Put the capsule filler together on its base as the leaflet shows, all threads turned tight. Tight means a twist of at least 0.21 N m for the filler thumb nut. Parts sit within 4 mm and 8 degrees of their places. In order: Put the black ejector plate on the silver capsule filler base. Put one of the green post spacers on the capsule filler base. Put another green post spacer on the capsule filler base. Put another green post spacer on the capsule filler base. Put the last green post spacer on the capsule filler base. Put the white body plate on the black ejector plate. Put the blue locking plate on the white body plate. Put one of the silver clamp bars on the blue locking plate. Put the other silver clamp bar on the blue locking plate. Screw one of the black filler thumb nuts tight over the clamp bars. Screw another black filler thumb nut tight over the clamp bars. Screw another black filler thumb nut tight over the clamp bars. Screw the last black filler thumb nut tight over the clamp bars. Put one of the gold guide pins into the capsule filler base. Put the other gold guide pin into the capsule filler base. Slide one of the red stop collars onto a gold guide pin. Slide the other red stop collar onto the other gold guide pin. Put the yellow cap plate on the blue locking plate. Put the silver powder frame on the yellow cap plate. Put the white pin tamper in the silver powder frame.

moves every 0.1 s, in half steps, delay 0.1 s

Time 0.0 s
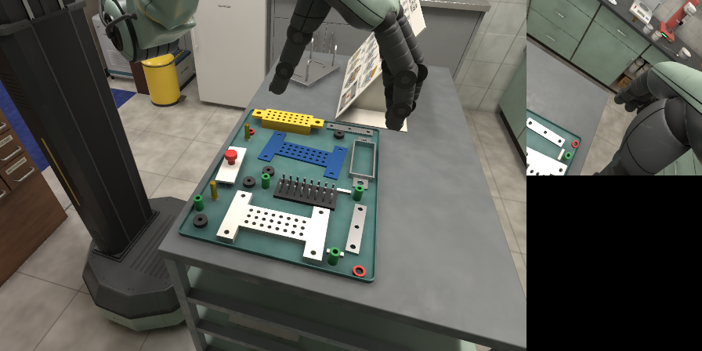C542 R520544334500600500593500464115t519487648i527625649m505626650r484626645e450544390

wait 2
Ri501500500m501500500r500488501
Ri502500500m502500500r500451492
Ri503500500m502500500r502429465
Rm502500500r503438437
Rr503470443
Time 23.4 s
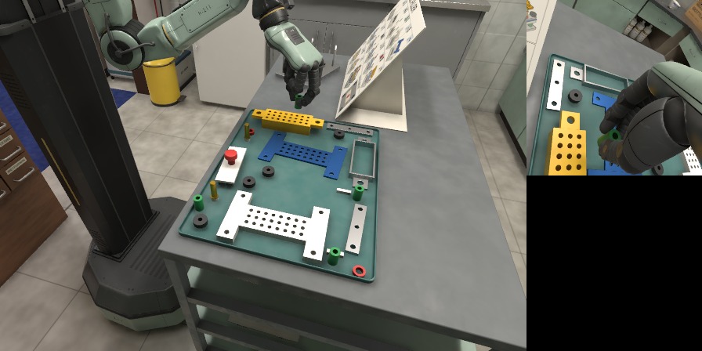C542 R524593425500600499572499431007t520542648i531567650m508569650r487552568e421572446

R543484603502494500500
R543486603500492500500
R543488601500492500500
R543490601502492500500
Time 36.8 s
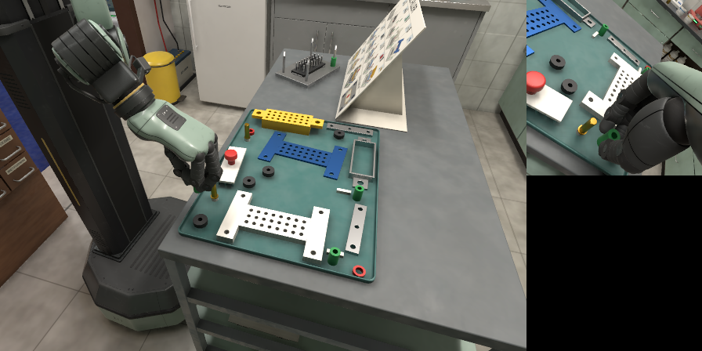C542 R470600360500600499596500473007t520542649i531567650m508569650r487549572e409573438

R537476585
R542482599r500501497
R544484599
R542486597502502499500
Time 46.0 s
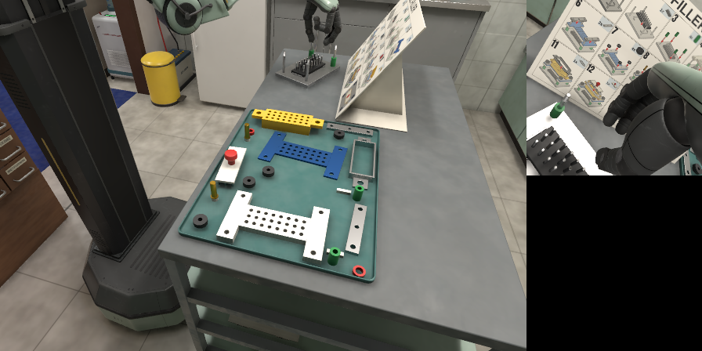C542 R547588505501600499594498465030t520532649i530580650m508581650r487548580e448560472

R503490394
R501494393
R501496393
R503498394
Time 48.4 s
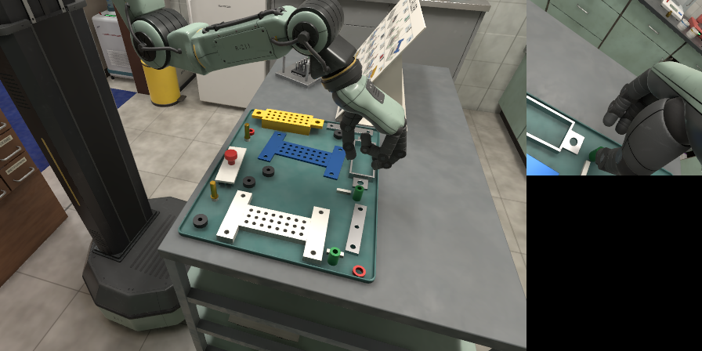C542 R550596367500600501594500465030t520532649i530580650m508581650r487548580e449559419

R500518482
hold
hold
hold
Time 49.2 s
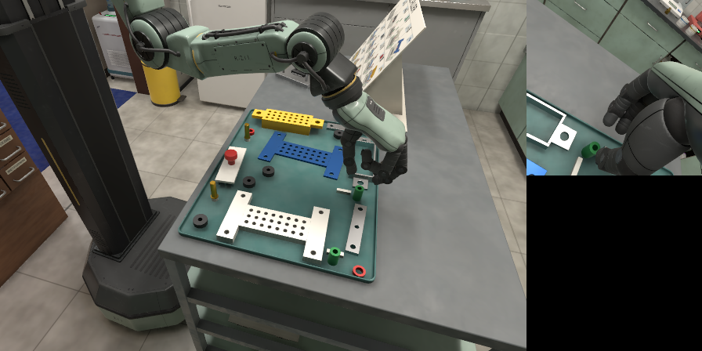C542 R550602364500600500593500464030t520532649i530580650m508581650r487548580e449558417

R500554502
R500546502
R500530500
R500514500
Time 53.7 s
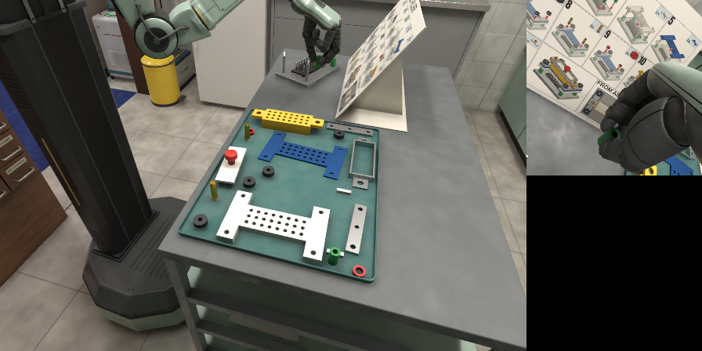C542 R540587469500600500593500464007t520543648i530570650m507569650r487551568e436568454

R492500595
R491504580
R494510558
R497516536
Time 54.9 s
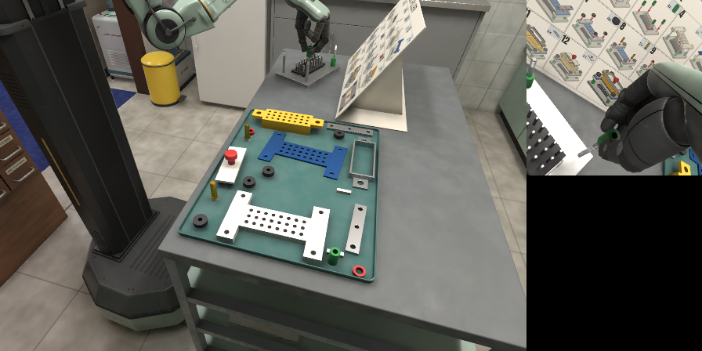C542 R538590492499600500593501464008t520542649i530569650m507568649r487552568e438566463

R498504501
R498506501
R500510500
R500510500
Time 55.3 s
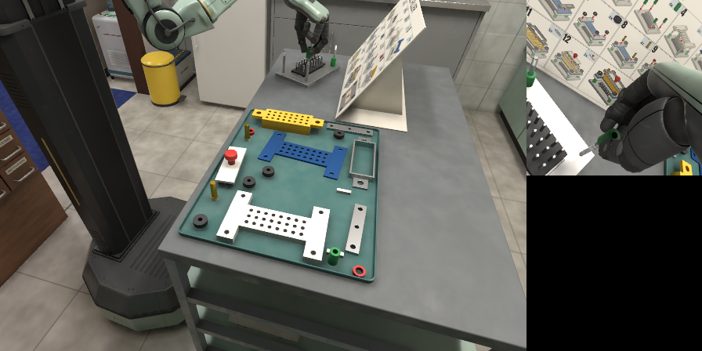C542 R537591493499600500593501464008t520542649i531569649m507568649r487552568e437567463

R500508500
R500508500
R500508500
R500506500
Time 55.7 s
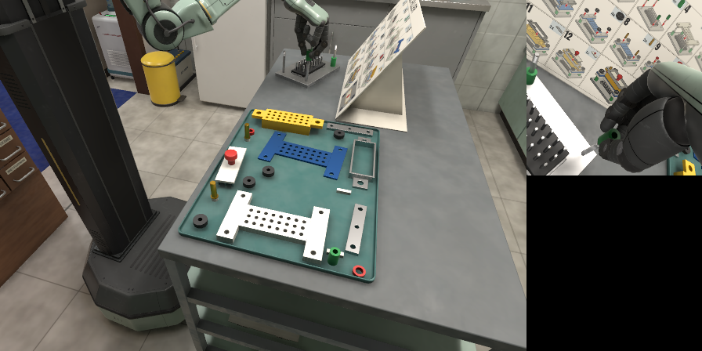C542 R538594493499600500593501464008t520542649i531569649m507568649r487552568e437567462

hold
hold
hold
R500512500
R500528500
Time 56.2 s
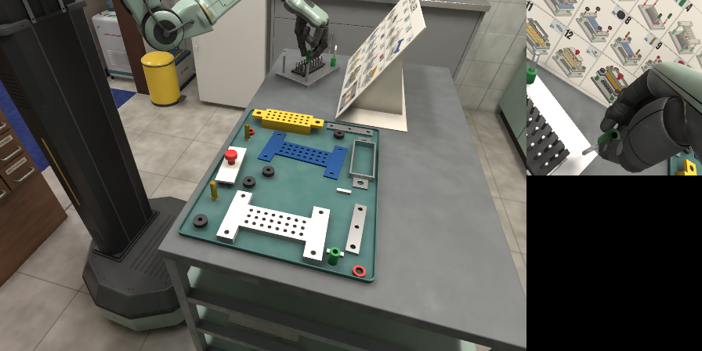C542 R538594493499600500593501464008t520542649i531569649m507568649r487552568e437567462

R500544500
R498554500t501507498m500495498
R500552500
R500544500t501508498i499497499
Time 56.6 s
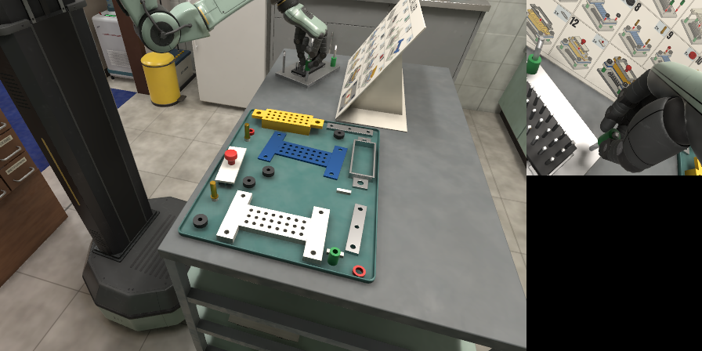C542 R537603493499600500593501464008t520542649i531569649m507568649r487552568e434568461

R500534500t501509497i499496498m500494497
R500522500
R500510500
Ri499496499
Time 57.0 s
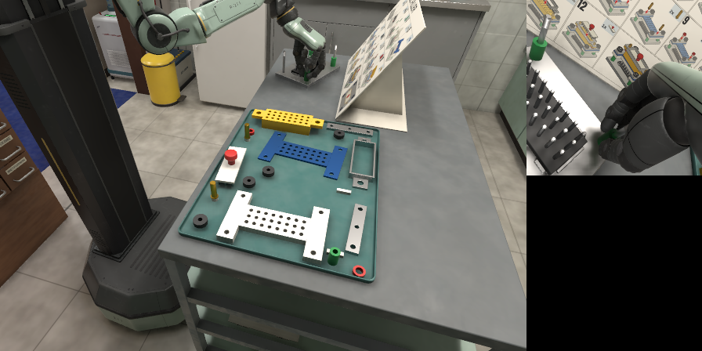C542 R538611493499600500593501464007t520542649i530569649m508568649r487552568e433568460

hold
hold
Rt500505499i500498499m500497499
Rt499500500i500500499m500499500
R500498500t500499500i500501500m500501500
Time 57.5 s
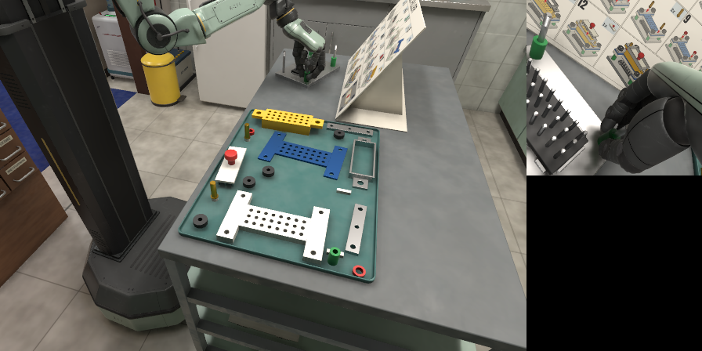C542 R538611493499600500593501464007t520542649i530569649m508568649r487552568e433568460

Ri500501500
Rt500499499i500501500m500501499
Rt500499500i500501500m500501500
Rt500495500i500506500m500506500r500500501
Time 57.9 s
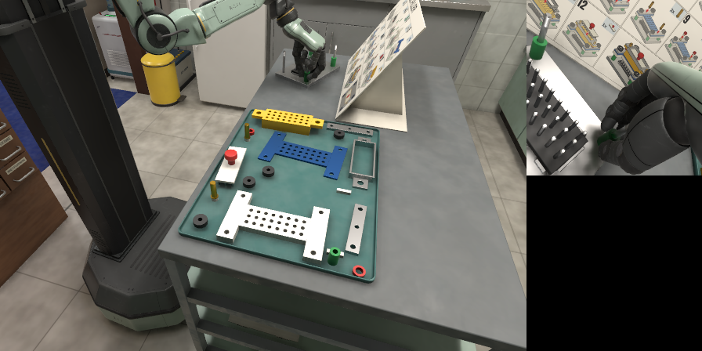C542 R538611493499600500593501464011t520540649i531571649m508570649r487552568e433568460

Rt500492500i500510500m500511500r500498505
Ri500508501r500499506
Rm500505500r500499506
Rr500499506
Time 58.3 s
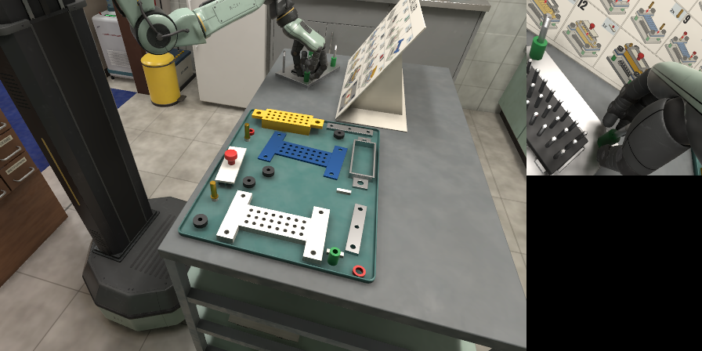C542 R538611493499600500593501464026t520534648i531579649m508579649r487550572e433568460

Rr500499505
Rr500499504
hold
R500498500
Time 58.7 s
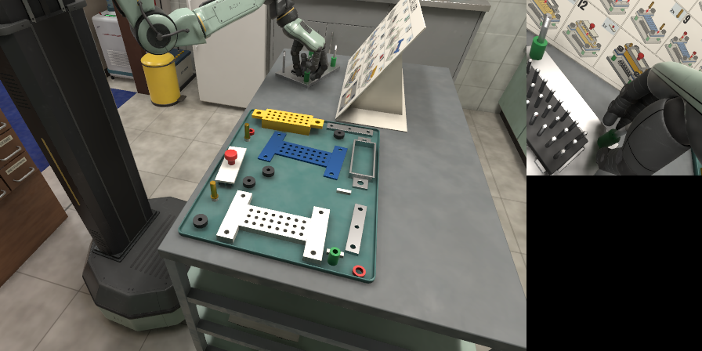C542 R538611493499600500593501464029t520532648i531580650m508580649r487549579e433568460

Rr500500501
R500490500
R500478500
R500458500
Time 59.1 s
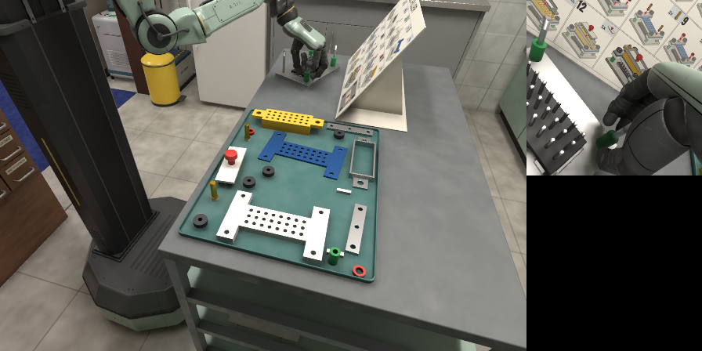C542 R538609493499600500593501464029t519532648i531580650m508580649r487549580e433568460

R498440500
R498434493
R499442485500504500500
R500458465500508500500
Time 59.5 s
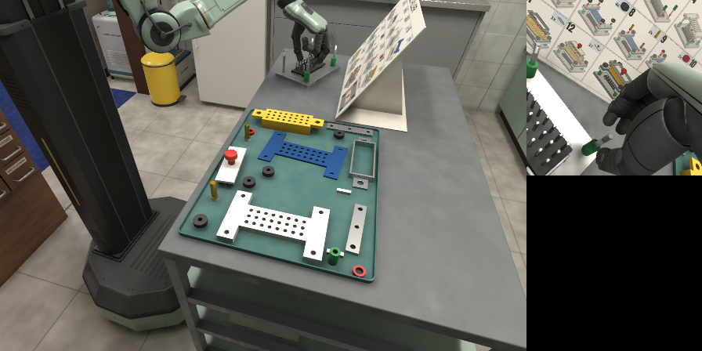C542 R537597492500600500593500464029t519532648i531580650m508580649r487549580e435568461

R498474440500512502500
R497486417500516502500
R497490403500518500500
R495490394500520500500
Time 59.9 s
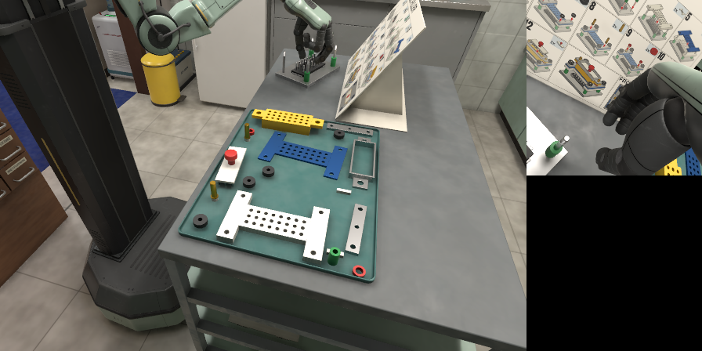C542 R537591477500600501589501455029t520532648i531580650m508580649r487549580e435568458

R496490390498522500500
R496492390498522501500
R496494390498522501500
R496494390498522500500
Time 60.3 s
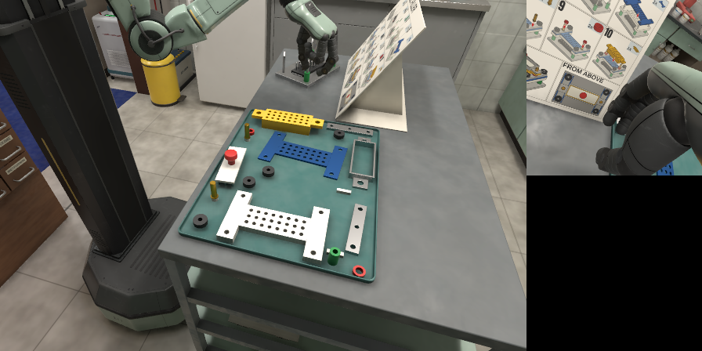C542 R536589453499600501581501441029t520532648i531580650m508580649r487549580e433569452

R496494390498522500500
R496496390498522500500
R498496390498522500500
R498498390498522501500
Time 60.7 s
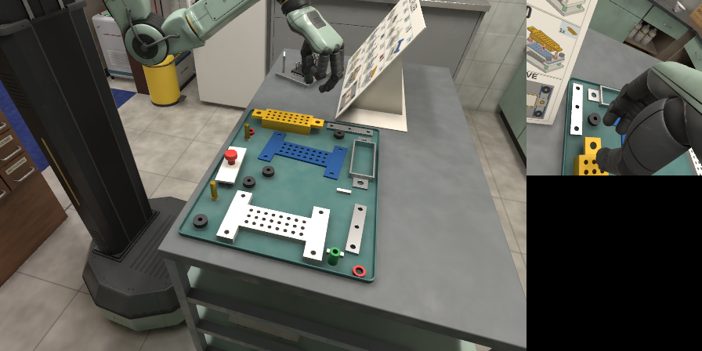C542 R535588429500600501570501428029t520532648i531580650m508580649r487549580e433569447

R495500392498522501500
R495502392498522500500
R496502390498522500500
R496504390498522500500
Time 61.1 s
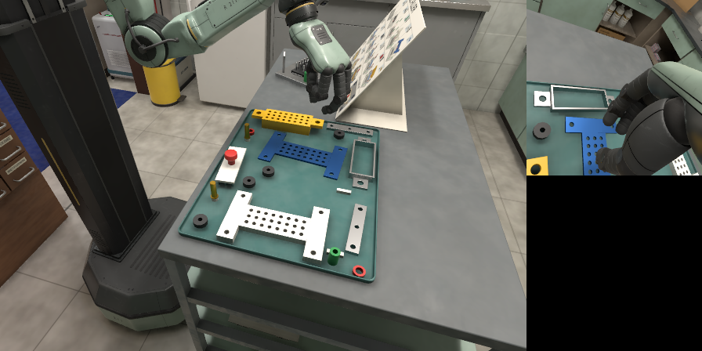C542 R534588405499600501557501418029t520532648i531580650m508580649r487549580e436568441

R498506390498522500500
R498506390498522500500
R498508390498522500500
R498508390498522500500
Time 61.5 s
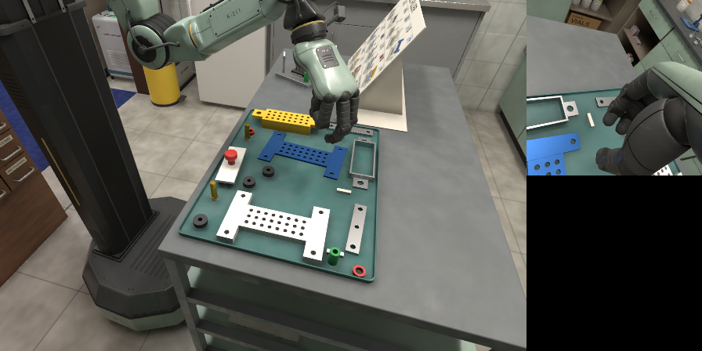C542 R533590380499600502543502410029t520532648i531580650m508580649r487549580e441566434

R497508392496522499500
R495510392496520499500
R495512392498520500500
R497512392498522500500
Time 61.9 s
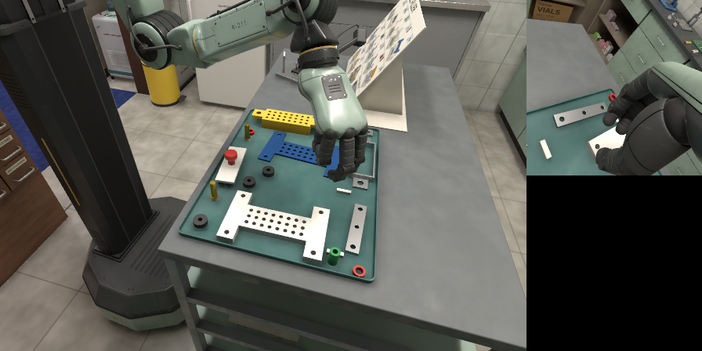C542 R532592356500600501528501404029t520532648i531580650m508580649r487549580e447562424

R499514393498522500500
R499514401498520500500
R497514417498516500500
R499516438496512499500
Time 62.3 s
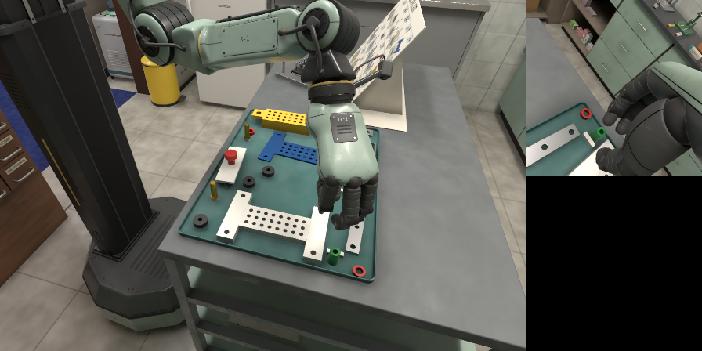C542 R531595334499600502512502401029t520532648i531580650m508580649r487549580e454555413

R501520461496508499500
R502516482
R501508496
R502502500
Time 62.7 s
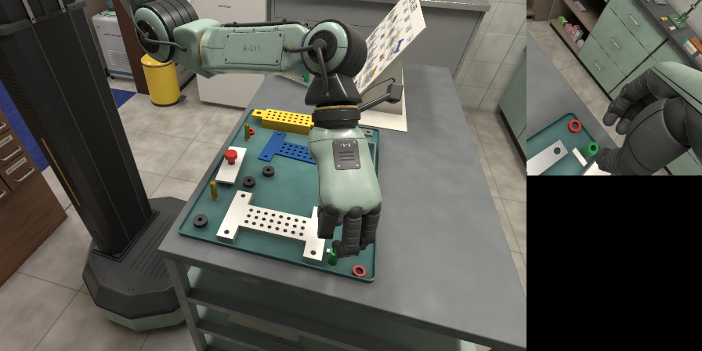C542 R531599326500600501508501400029t520532648i531580650m508580649r487549580e456551408

hold
hold
hold
R500518500
R500538500
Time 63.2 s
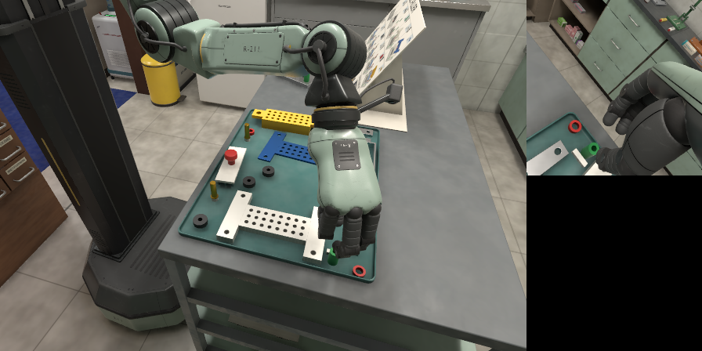C542 R531599326500600500508500400029t520532648i531580650m508580649r487549580e456551408

R498552501500502500500
R498554501
R498546501
R500532500
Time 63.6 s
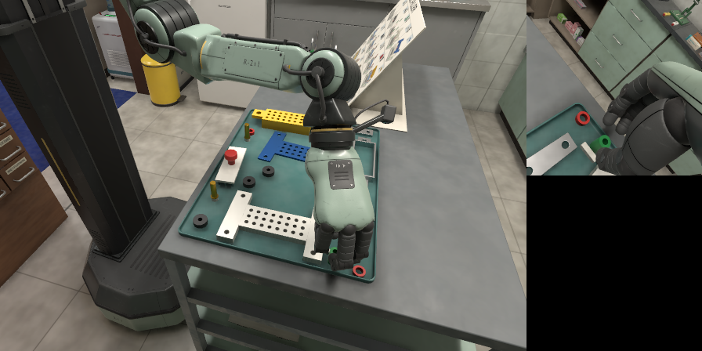C542 R531609326500600500507500400029t520532648i531580650m508580649r487549580e456551408

R500514500
R500504500
hold
hold
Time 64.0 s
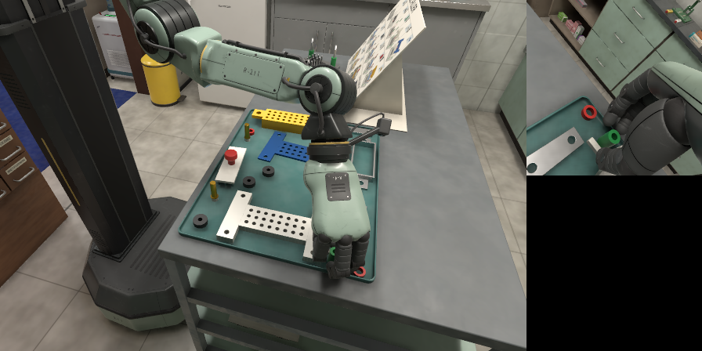C542 R531614326500600500507500400029t520532648i531580650m508580649r487549580e456551408

Ri500498500
Rt500504501i500495500m500496501
Ri500495500
Rt500504500i500495500m500496500
Rt500506500i500495500m500495500
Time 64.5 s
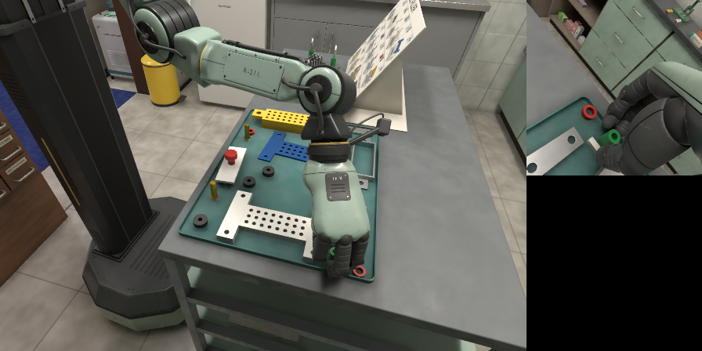C542 R531614326500600500507500400022t520535649i531576650m508577650r487549580e456551408

Rt500506500i500495500m501495500
Rt500505500i500494500m501495500
Rt500506500i500494500m500495500
Rt500503500i500494500m500494500
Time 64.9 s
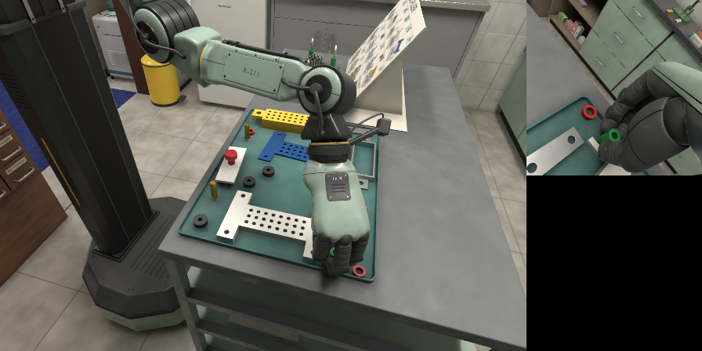C542 R531614326500600500507500400011t520541649i531570650m509572650r487549580e456552408

Rt500503499i500498499m500499499
Rt500507497i499498498m500498498r500500499
Rt501511496i499497498m499497497r500500496
R500498500t501512496i499495498
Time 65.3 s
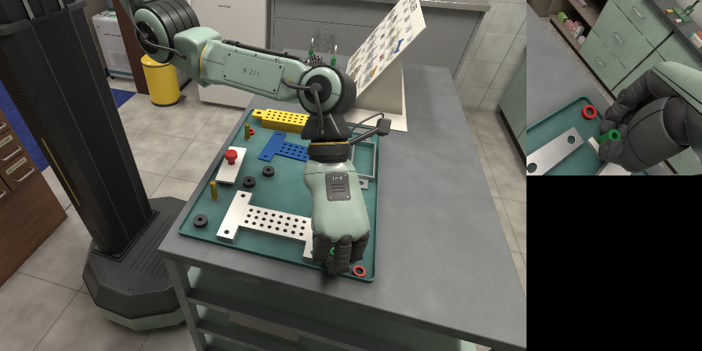C542 R531614326500600500507500400008t519542649i531568650m508570650r487549579e456551408

R500486502t501510497m500495498r500500496
R501472506r500500497
R499462520500496500500i498494498r500500497
R497460538500494500500r500500497
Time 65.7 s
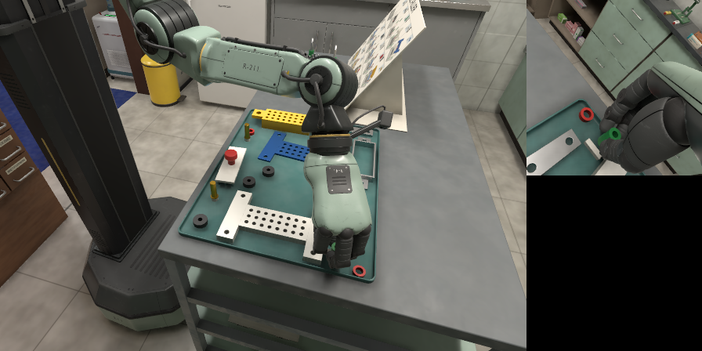C542 R531609327500600500507500400007t519543648i531569650m508570649r487549574e455552409

R497464565500492500500r500501497
R495472587500490502500
R494478601500488502500r500501497
R493480605502486500500
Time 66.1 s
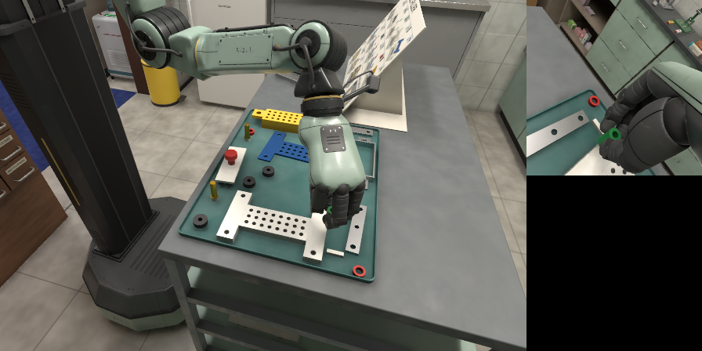C542 R530602343500600499514499401007t519543648i531569650m509570649r487550571e450558417

R495480608502486500500r500501497
R495480608501486502500
R494480610501486502500
R494482610502488500500
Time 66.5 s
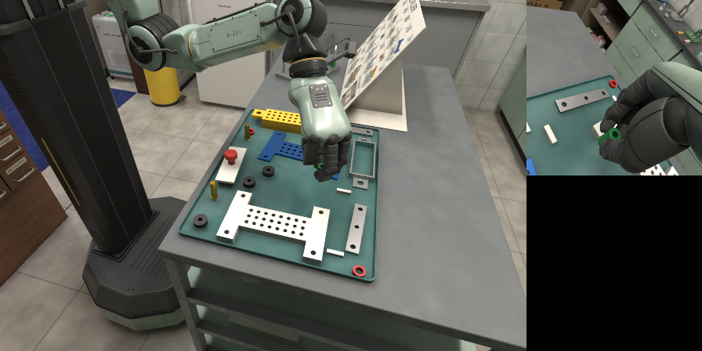C542 R528597366500600499524499403007t519543648i531569650m509570649r487551568e442564428

R494482610502488500500
R495484608502486500500
R494484610501486502500
R494486610503486503500
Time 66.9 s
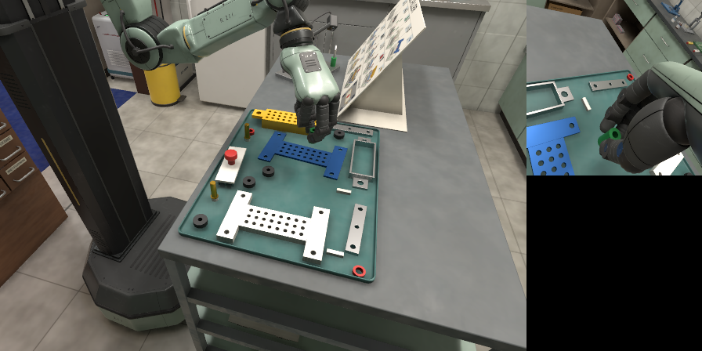C542 R527594390500600499534499406007t519543648i531569650m509570649r487551568e436568437

R496486610504486501500
R494488610502486500500
R494488610502486500500
R494490612502486500500
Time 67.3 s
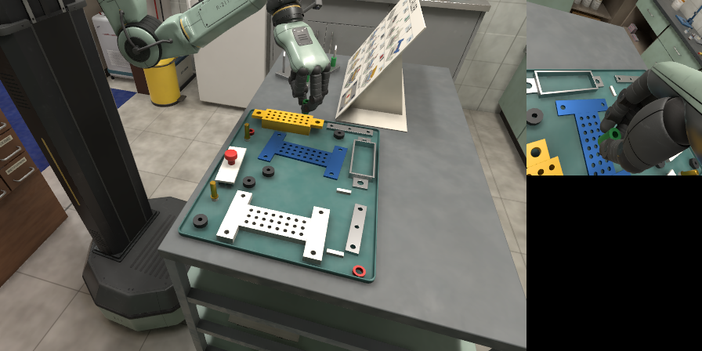C542 R526590414500600499543499410007t519543648i531569650m509570649r487551568e431570444

R494490612501486502500
R496492612501486502500
R496492612502486500500
R496494612502486500500
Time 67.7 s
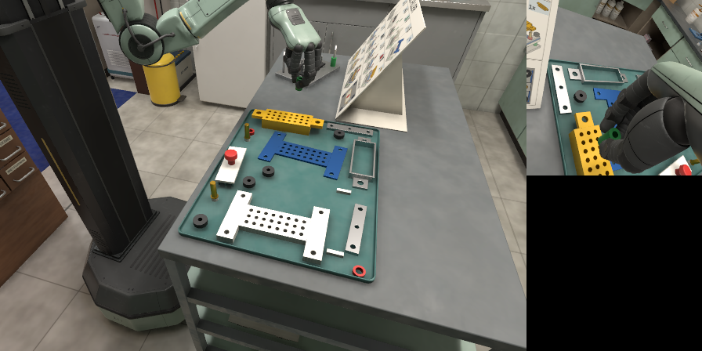C542 R524589439500600499552499415007t519543648i531569650m509570649r487551568e429570449

R496494610502486500500
R494496610502486500500
R494496612504486501500
R496498612502486500500
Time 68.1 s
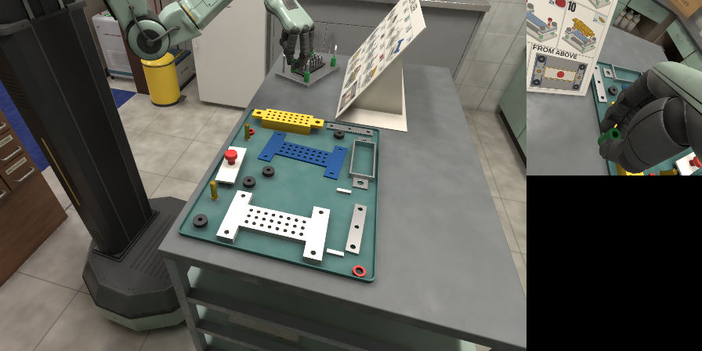C542 R523587463500600499561499421007t519543648i531569650m509570649r487551568e430570455

R496498612502486500500
R494500612501486502500t502509498r500501500
R494500610501486502500
R495500606502486500500
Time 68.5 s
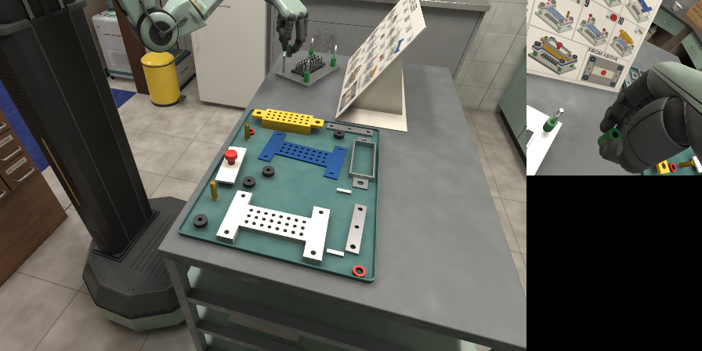C542 R521587487500600499569500427007t520543648i531569650m508570649r487551568e433568463

R496502594502488500500
R496506577502490500500
R497512553
R499516531502496500500
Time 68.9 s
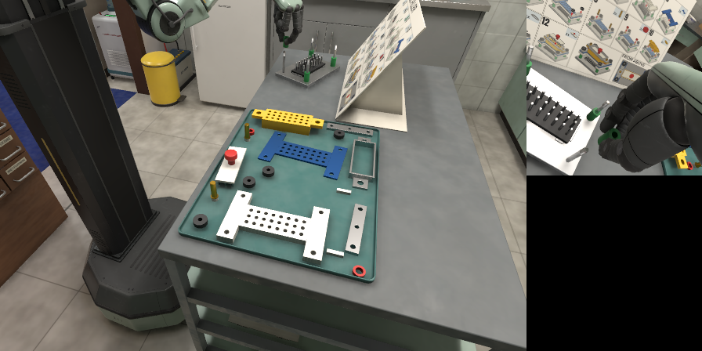C542 R520588506499600499574500433007t520543649i531569650m508570649r487552568e435565471

R499512512
R499504504502498499500
hold
hold
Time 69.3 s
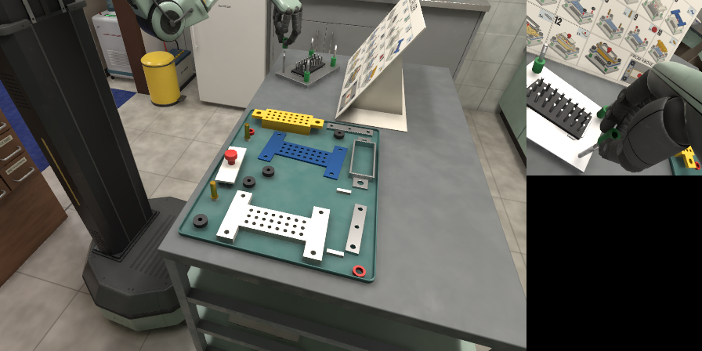C542 R520590509500600500575500434007t520543649i531569650m508570649r487552568e435565473

R498502500502500499500
R498506500
R499508498
R500508498
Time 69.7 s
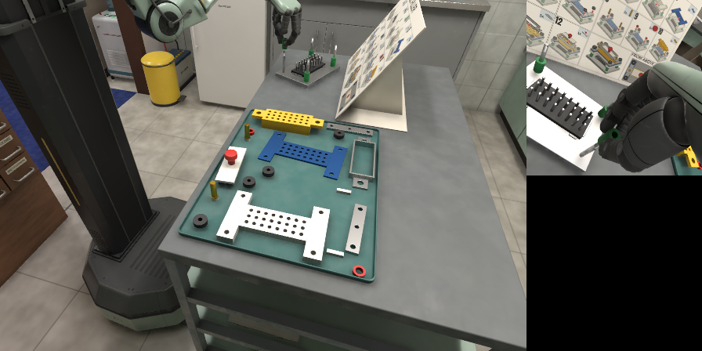C542 R520591509501600501575500434007t520543649i531569650m508570649r487552568e434565472

R500508500
R500508500
R500510500
R500508500
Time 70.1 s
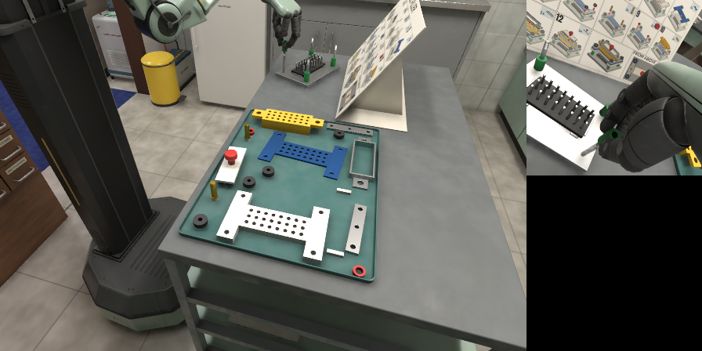C542 R520593509501600501575500434007t520543649i531569650m508570649r487552568e434566471

R498504500
R498502500
hold
hold
R500514500
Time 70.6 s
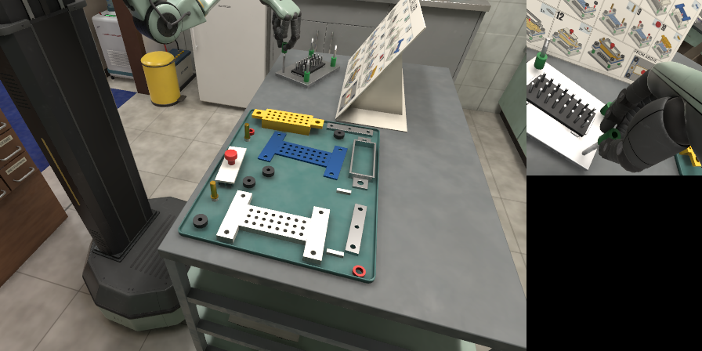C542 R520594509501600501575500434007t520543649i531569650m508570649r487552568e433566471

R500528500
R500544500
R500552500
R500552500
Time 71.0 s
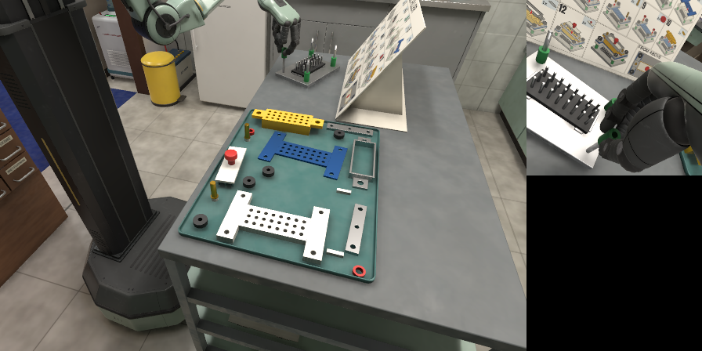C542 R520600509500600501575500434007t520543649i531569650m508570649r487552568e432566470

R500544500
R500532500
R500522500
hold
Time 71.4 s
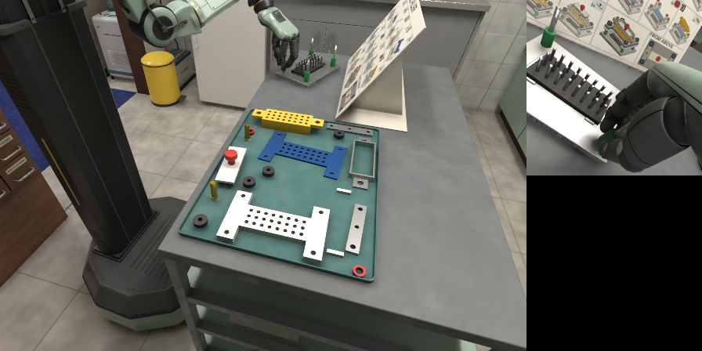C542 R520609509500600501575500434007t520543649i531569650m508570649r487552568e431567469

R500502500
hold
hold
Rt500505498i499497499m500498499
Rt499500500i500499500m500499500
